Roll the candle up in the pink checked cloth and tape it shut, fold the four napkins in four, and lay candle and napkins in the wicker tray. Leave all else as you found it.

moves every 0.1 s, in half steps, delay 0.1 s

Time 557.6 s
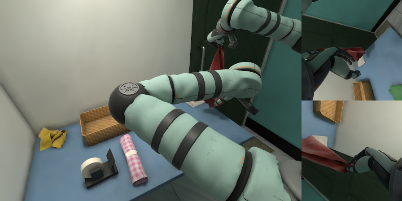C534 R569552423556566550425514565000t512537604i517543606m503537604e631542391 L556587374467586538436509424030t512482604i518439606m503439605e486546317

hold
hold
hold
hold
hold
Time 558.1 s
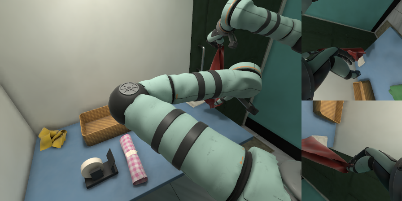C534 R569552423556566550425514565000t512537604i517543606m503537604e631542391 L556587374467586538436509424030t512482604i518439606m503439605e486546317

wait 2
L506498500501508501500
L513498504503516506500
L517498509506524509500
L521498513508532509500
L522500515510534510500
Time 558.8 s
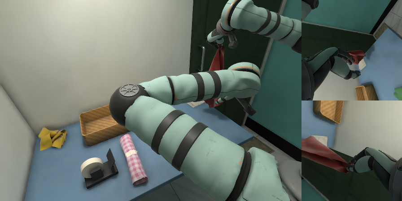C534 R569552423556566550425514565000t512537604i517543606m503537604e631542391 L559587375468584544427508432030t512482604i518439606m503439605e485548318

L521502516511534509500
L521500516511534509500
L518502516510532507500
L517502517511530506500
L517504517510528504500
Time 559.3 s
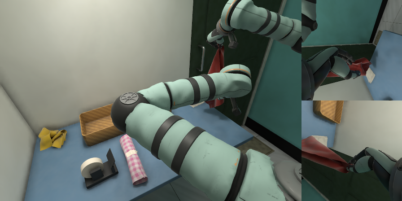C534 R568552423556566550425514565000t512537604i517543606m503537604e631542391 L564587381478577560409506459030t512482604i518439606m503439605e485553318

L514504520510526504500
L512504519508522503500
L512504519508520503500
L511504520508518503500
L511504520506516503500
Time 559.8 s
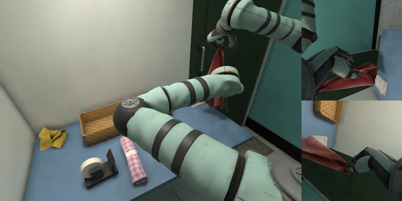C534 R568552424556566550425514565000t512537604i517543606m503537604e631542391 L568589387491570571402504482030t512482604i518439606m503439605e485557319

L510506519504514501500
L510506519503510500500
L507506518503506500500
L507506518503504500500
L505508520
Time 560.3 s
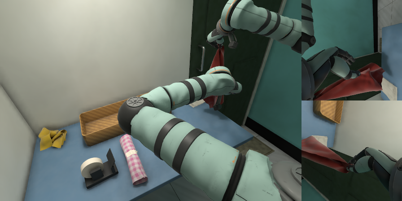C534 R569552424556566550425514565000t512537604i517543606m503537604e631542391 L571591393498567574400504494030t512482604i518439606m503439605e487558322

L504512521
L504516521
L501520521
L500520520
L498516516
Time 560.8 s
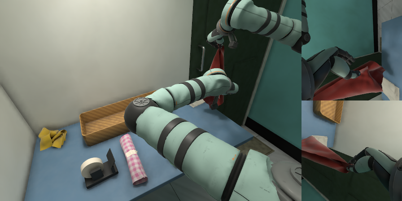C534 R569552424556566550425514565000t512537604i517543606m503537604e631542391 L571596400499567574400504495030t512482604i518439606m503439605e490561325

L500512511
hold
hold
hold
hold
L501500501
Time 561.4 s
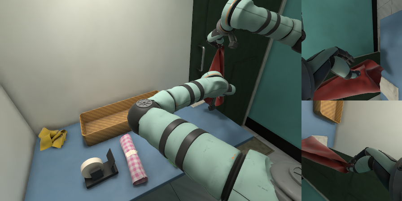C534 R569552424556566550425514565000t512537604i517543606m503537604e631542391 L571599403499567574400504495030t512482604i518439606m503439605e491563326

L501502504
L501506507
L503508509
L504508510
L503508511
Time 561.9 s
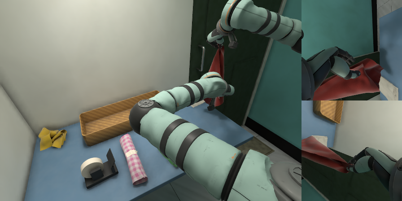C534 R569552424556566550425514565000t512537604i517543606m503537604e631542391 L571601405499567574400504495030t512482604i518439606m503439605e492564327

L503508511
L501508510
L503506506
L503504503
L501500501
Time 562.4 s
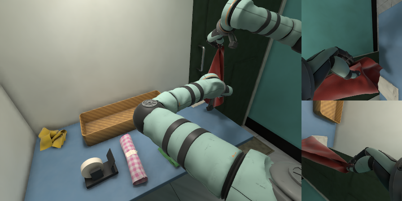C534 R569552424556566550425514565000t512537604i517543606m503537604e631542391 L571604408499567574400504495030t512482604i518439606m503439605e494565328

hold
hold
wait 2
Lt500497500i500504500m500503500
Lt500495500i500506500m500505500
Li500507500m500505500
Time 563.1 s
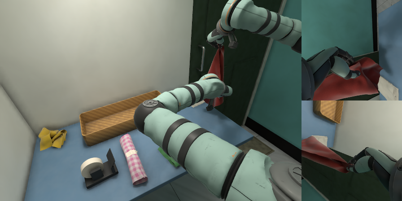C534 R569552424556566550425514565000t512537604i517543606m503537604e631542391 L571604409499567574400504495028t513481604i518441606m503440605e495566329

Lt500496500i500507500m500505500
Lt500496500i500507500m500505500
Lt500496500i500507500m500505500
Lt500496500i500507499m500505500
Lt500496500i500507499m500505500
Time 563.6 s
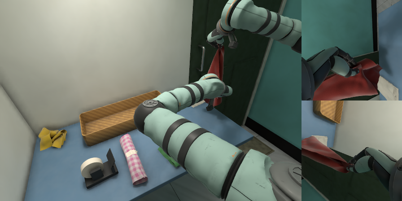C534 R569552424556566550425514565000t512537604i517543606m503537604e631542391 L571604409499567574400504495012t513475604i518451606m503448605e495566329

Lt500496500i500506499m500505500
Lt500496500i500505500m500506500
Lt500495500i500504500m500506500
Lt500495500i500504499m500506500
Lt500495500m500506500
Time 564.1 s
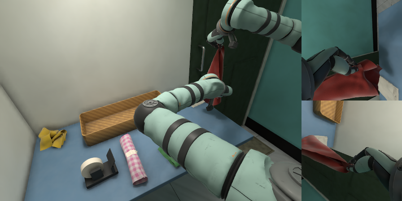C534 R569552424556566550425514565000t512537604i517543606m503537604e631542391 L571604409499567574400504495000t513469605i518458605m503456606e495566329

Lt500494500i500503499m500505500
Lt500493499
Lt501492497i499505498m500503498
Lt502483494i498510496m501506497
Lt502477490i497515493m501508495
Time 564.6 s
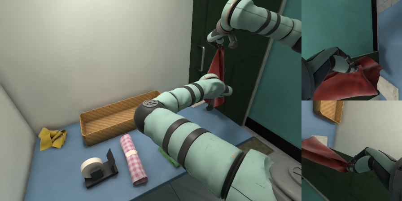C534 R569552424556566550425514565000t512537604i517543606m503537604e631542391 L571604409499567574400504495000t512468605i518460605m503460606e495566329

Lt503475489i498515492m501509495
Lt503476490
hold
hold
Lm500507496
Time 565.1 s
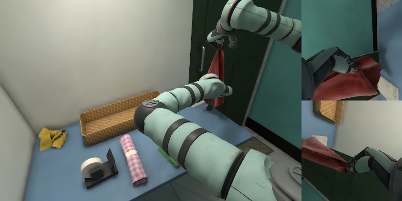C534 R569552424556566550425514565000t512537604i517543606m503537604e631542391 L571604409499567574400504495000t512467605i518462604m504462605e495566329

hold
hold
hold
hold
hold
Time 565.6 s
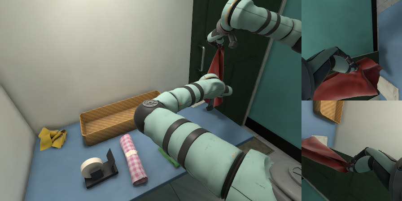C534 R569552424556566550425514565000t512537604i517543606m503537604e631542391 L571604409499567574400504495000t513467605i518462604m506462605e495566329

hold
hold
hold
R506498497 L493496496497500500500
R509496497499500501500 L483494494494500500500
R513496499497500503500 L475490491493500501500
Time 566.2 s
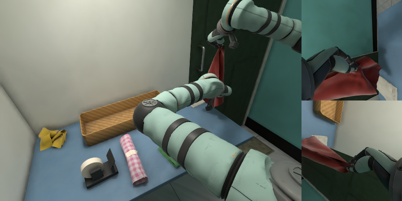C534 R569552424556566550425514565000t512537604i517543606m503537604e631542391 L570604409499568573400504495000t513467605i518462604m506462605e494565328

R517496497497500503500 L468486490490502501500
R520496497499500504500 L465484490487502498500
R520496497497500506500 L463482491487500498500
R520498497496500504500 L463482491486500500500
R520496497496500504500 L466478491486500500500
